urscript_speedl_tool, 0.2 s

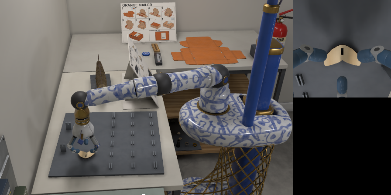R -256 970 1124, -1 100 1, -89 -1 46, 51, tips 0 -34 135, 29 17 134, -29 17 135. Base. Camera 1030, 0 53 85, 100 -1 0

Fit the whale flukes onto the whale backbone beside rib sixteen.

speedl(in_tool([-0.013, 0.010, 0.088, 0.08, 0.05, 0.00]), a=5)
rq_move(163)
set_thumb([0.000, 0.000, 0.000])
set_index([0.000, 0.000, 0.000])
set_middle([0.000, 0.000, 0.000])
set_base([0.000, 0.000, 0.00])
